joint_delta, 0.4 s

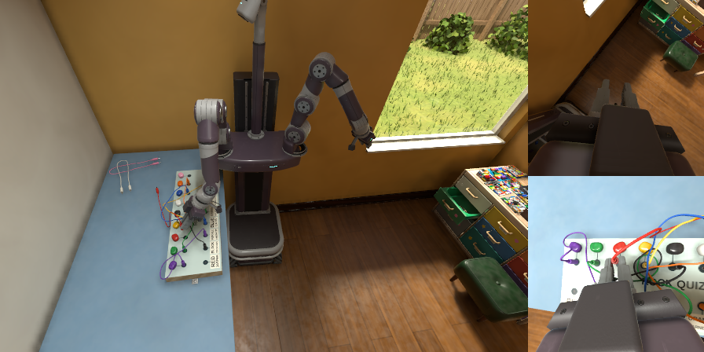R joints 4 21 29 113 89 -33 -22, 422 -334 126, 22 -56 -80, -96 -26 -8, 11. L joints 62 6 -6 141 114 -35 -66, 112 531 281, -30 54 -78, 87 50 1, 25. Torso joints 665. Base. Camera 1066 -114 1043, -70 11 -70, 10 99 5

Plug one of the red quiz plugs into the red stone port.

R500562491471511509453489 B500500500
